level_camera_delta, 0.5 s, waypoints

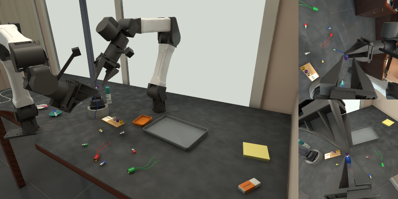R -199 224 641, 64 61 48, 64 -7 -76, 13. L -177 194 652, -48 72 -50, -74 -64 -22, 27. Camera 444, -2 38 92, 100 5 0

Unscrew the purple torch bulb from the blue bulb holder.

R500500500500501500490 L498512500503500499499
